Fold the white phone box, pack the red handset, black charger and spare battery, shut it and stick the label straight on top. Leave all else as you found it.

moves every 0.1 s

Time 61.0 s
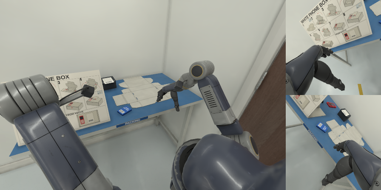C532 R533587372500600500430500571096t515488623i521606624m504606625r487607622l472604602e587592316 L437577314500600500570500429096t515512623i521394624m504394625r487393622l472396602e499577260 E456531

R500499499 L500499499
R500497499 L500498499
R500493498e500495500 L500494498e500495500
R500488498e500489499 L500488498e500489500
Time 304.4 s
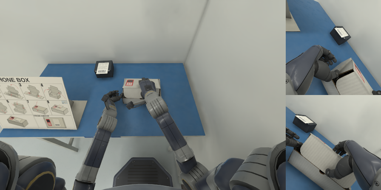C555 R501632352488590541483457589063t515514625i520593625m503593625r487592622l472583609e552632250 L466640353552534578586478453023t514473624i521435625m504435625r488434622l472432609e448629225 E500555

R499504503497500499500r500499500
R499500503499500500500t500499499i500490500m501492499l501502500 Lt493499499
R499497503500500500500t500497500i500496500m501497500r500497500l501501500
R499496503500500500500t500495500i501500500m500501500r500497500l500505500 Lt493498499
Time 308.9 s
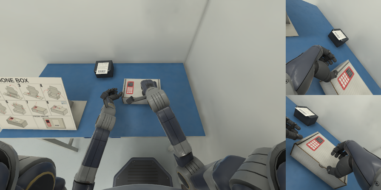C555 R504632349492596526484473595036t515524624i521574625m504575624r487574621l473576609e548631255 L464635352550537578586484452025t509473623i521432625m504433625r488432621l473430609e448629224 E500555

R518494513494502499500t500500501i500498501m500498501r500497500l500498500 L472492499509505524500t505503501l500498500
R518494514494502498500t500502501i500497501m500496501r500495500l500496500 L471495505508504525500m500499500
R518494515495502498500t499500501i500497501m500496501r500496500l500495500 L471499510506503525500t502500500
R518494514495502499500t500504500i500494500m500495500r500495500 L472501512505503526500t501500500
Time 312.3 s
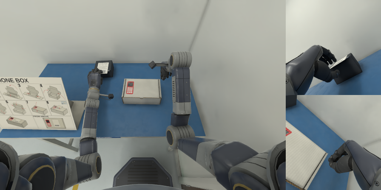C555 R531624369500600498491502600000t514540623i522549625m504550625r487551622l473553610e539620284 L431641391493553585504585447026t515473624i521433625m504432625r488431622l473429609e449631258 E500555

L499499517t500496499i500503499m500501500r500503500l500503500
L499498515t500500501i500501500r500501500l500501500
L499498510t500496500i500502500r500502500l500502500
Ri500502500 L500499503t501489497i499505499m500502499
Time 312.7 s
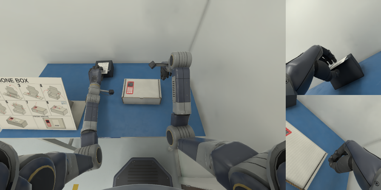C555 R531624369500600498491502600000t514540623i522549625m504550625r487551622l473553610e539619284 L430641397493553585504585447023t515472625i521435625m504433625r488433621l473431609e448629265 E500555

Lt500501500i499500500m500502500
Rt500503499 Lt500501500i500500501m500501500r500501500l500501500
Lt499501502i500502501m500503501r500505500l500505500
Lm500504500
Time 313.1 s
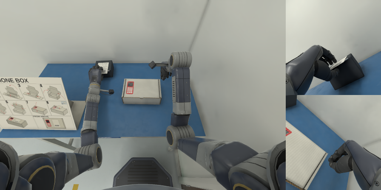C555 R531624369500600498491502600000t514540624i522549625m504550625r487551622l473553610e539620284 L430641397493553585504585447019t515469624i521436626m504434625r487435621l473433609e448629265 E500555

Li500506499m500505500r500505500l500505500
Lt500495500i500506500m500505500r500505500l500505500
Lt500495500m500505500r500505500l500505500
Lt500495500i500505500m500505500r500505500l500505500
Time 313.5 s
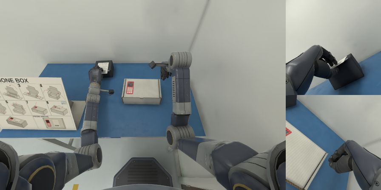C555 R531624369500600498491502600000t514540624i522549625m504550625r487551622l473553610e539620284 L430641397493553585504585447009t515465625i521442626m504440625r487441622l473439609e448629265 E500555

Lt500495500i500506500m500505500r500505500l500505500
Lt500494499i500501499m500505500r500505500l500505500
Lm500505500r500505500l500504500
Lt501491497i500507497m501502499r500505500l500505500
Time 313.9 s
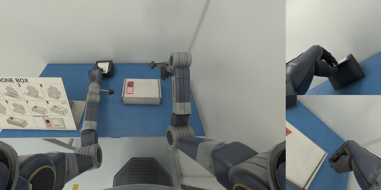C555 R531624369500600498491502600000t514540624i522549625m504550625r487551622l473553610e539620284 L430640398493553585504585448001t515460625i521444626m503445626r487447622l473446609e448629265 E500555

Lt502481493i499513496m501505497r501503499
Lt504472487i499517494m501507495r501505498
Li499517493r501506497
Lm500508496
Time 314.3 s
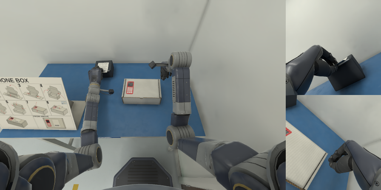C555 R531624369500600498491502600000t514540624i522549625m504550625r487551622l473553610e539620284 L430640398493552585504585448000t515457624i523447626m504446624r487448622l473449609e448629265 E500555

L501498495501500500500m500507497
L502492489503500500500t502474487m500506498
L503485483505501500500
L502479480506500501500
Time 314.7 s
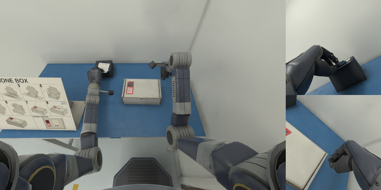C555 R531624369500600498491502600000t514540624i522549625m504550625r487551622l473553610e539619283 L430637394493549587504587452000t516457624i528450625m504445625r488451621l473450609e449630261 E500555

L501477480507500501500i492514493m501509495r500502499
L502475481508500500500
L501474480507500500500t504478490i494513494r500499501
L502474477507500501500t507478490i498514494r500500501
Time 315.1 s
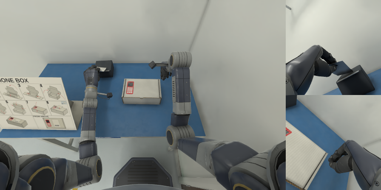C555 R531624369500600498491502600000t514540624i522549625m504550625r487551622l473553610e539619284 L431626386493539592503592461000t512456623i522448625m504444625r488453620l473450609e450632253 E500555

L503473473507500501500t508478490
L503472472506500500500t507476489i495515493m501511495
L502480480504500500500t508476489r500502499
L501492492
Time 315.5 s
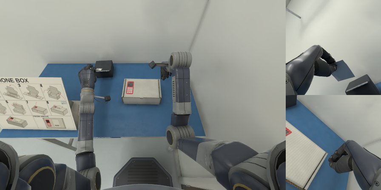C555 R531624369500600498491502600000t514540624i522549625m504550625r487551622l473553610e539619284 L432616376492532594503595468000t513456623i519448625m504445625r488453621l473450609e451632244 E500555

Li503515494m500509495
L500500500
hold
Li496518492
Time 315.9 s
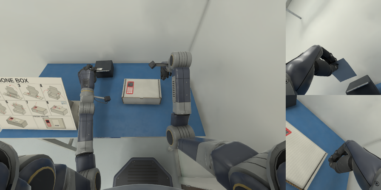C555 R531624369500600498491502600000t514540624i522549625m504550625r487551622l473553610e539619284 L432615375492531595502595469000t518456624i525447626m504446625r488455620l473450609e451632244 E500555

Lt502476488i495518491
Ri501502500 L500498498
Lt501481491i496516492m501507496
Li501516493
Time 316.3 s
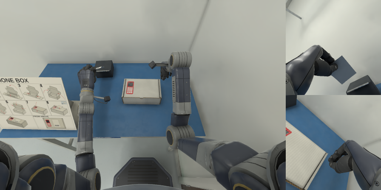C555 R531624369500600498491502600000t514540624i522549625m504550625r487551622l473553610e539619284 L432615375492531595502595469000t517456623i518446626m504448624r488455620l473450609e451632244 E500555

Lt501481491m501504498
hold
L506499497500501500500t497483492i498515494r500500501
L524499493500503499500t496486494i497513495m500503499r500499501
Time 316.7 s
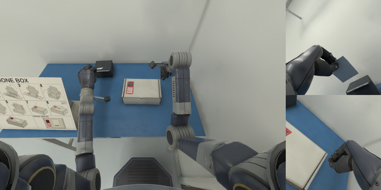C555 R531624369500600498491502600000t514540623i522549625m504550625r487551622l473553610e539619284 L433615375493531595502595469000t520456623i523446626m505447624r488455620l473450609e451632243 E500555

L540500490500505499500t495488495i497512495
L546500488499505499500t495490496i498511496m500502499
Ri500502500 L546499488499505499500t495491497i498510496
L546500488499506499500t495491497
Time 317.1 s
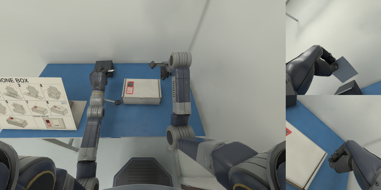C555 R531624369500600498491502600000t514540623i522549625m504550625r487551622l473553610e539619284 L452615370500532595502595468000t518457624i521446626m505447624r488454621l473450609e450632237 E500555

L546501489499506499500t495492497
L546501489500505499500
L546501490500505499500
L546502491499506499500
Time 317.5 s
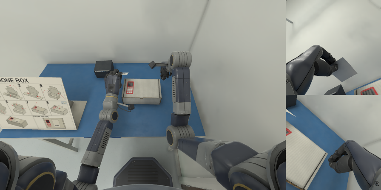C555 R531624369500600498491502600000t514540624i522549625m504550625r487551622l473553610e539619284 L470615367508533594501594467000t517457624i521447626m505447624r488454621l473450609e448631235 E500555

L546503492499506498500i500509497
L547504492499505498500
L547504493499505499500
L546505494499506499500
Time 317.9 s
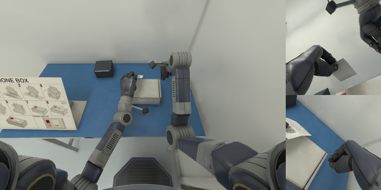C555 R531624369500600498491502600000t514540623i522549625m504550625r487551622l473553610e539619284 L493617363517534592500594465000t516458624i522447626m505446625r488454621l473450609e447632239 E500555

L540505495500505499500
L523502497
L507500498500501500500
hold
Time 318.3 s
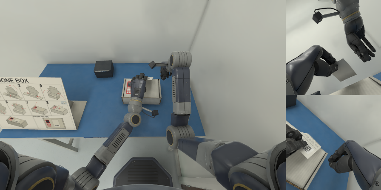C555 R531624369500600498491502600000t514540624i522549625m504550625r487551622l473553610e539619284 L504619362522534591499594465000t516458624i522448626m505446625r488454621l473450609e447632243 E500555

hold
hold
hold
L499499500
hold
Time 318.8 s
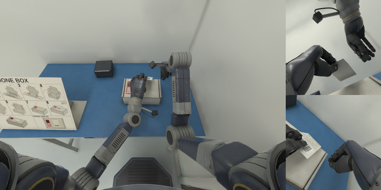C555 R531624369500600498491502600000t514540623i522549625m504550625r487551622l473553610e539619284 L504619362522534591499594465000t516458624i522448626m505446625r488454621l473450609e447632243 E500555

L499499500
hold
hold
R488502502 L500509494501494501500
R477505506 L500518490502489501500
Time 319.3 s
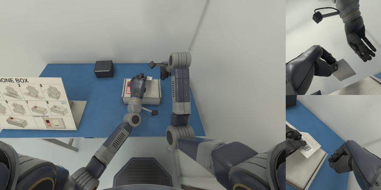C555 R529624370500600498491502600000t514540623i522549625m504550625r487551622l473553610e538619284 L503620362518534592500594465000t515458624i522448626m505446625r488454621l473450609e447632243 E500555

R475506506 L501522488502490501500
R479506504 L500522489502494501500
R485505502 L500520490
R490503501 L500517491
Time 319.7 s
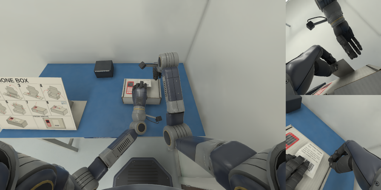C555 R520627372500600498491502600000t514540624i522549625m504550625r487551622l473553610e536618284 L503629358509532594502595468000t515458624i522448626m505446625r488454621l473450609e447632243 E500555

R495501500 L500509494
hold
hold
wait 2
L500500499
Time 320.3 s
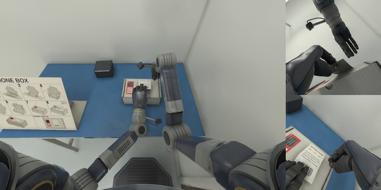C555 R518628372500600498491502600000t514540624i522549625m504550625r487551622l473553610e536618284 L503632356509532594502595468000t515458624i522448626m505446625r488454621l473450609e447632242 E500555

hold
R500498499
hold
hold
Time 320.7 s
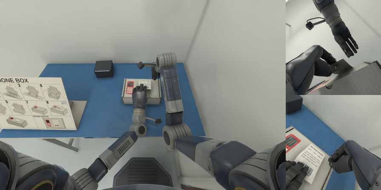C555 R518627373500600498491502600000t514540623i522549625m504550625r487551622l473553610e536618284 L503632356509532594502595468000t515458624i522448626m505446625r488454621l473450609e447632242 E500555

hold
R489504500 L501499499500499500500
R477508501
R472509502 L501499498500499500500
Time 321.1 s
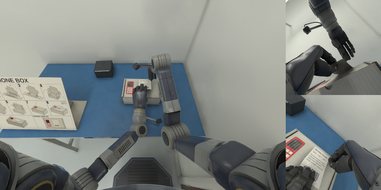C555 R513629373500600498491502600000t514540623i522549625m504550625r487551622l473553610e534618284 L503632356508532594502595468000t515458624i522448626m505446625r488454621l473450609e447632242 E500555

R473509502 L501500498
R479511501 L501500498500499500500
R487513500 L501499499
R493516499 L501499499
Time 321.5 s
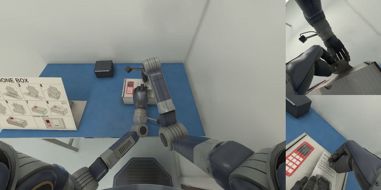C555 R504635374500600498491502600000t514540623i522549625m504550625r487551622l473553610e532617284 L504632356507532594503595468000t515458624i522448626m505446625r488454621l473450609e447632243 E500555

R497516499
R500510499
R500505499t502510497i500498499m500498500 Li499507497m500502499
Rt504525489i499490495m500494497
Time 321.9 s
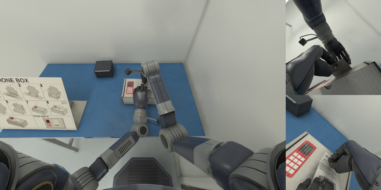C555 R503638374500600499491501600000t513540623i522548625m504549625r487551622l473553610e532618283 L504633356507532594503595468000t515458624i522448626m505446625r488454621l473450609e447632243 E500555

Rt506538479i498483490m500491495
R501504498t507537479 Lt499493497i499505498
Rt507534480 Lt500498499i500502499m500501499
Ri499484491 Lt500501500i500499500m500499500r500499500l500499500
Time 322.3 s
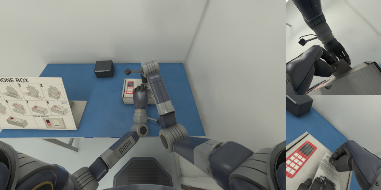C555 R503638374500600499491501600000t511548621i520547624m502549624r487551622l473553610e533618283 L504632356507532594503595468000t515459624i521447626m505446624r488454621l473450609e447632243 E500555

Rt509531482i499482491m503491496 Lt500502500i500498500m500498500r500497500l500497500
Ri499482491 Lt500503500i500497500m500496500r500496500l500496500
Lm500498500
Rt506524486i498486492m501492496 Lm500501500
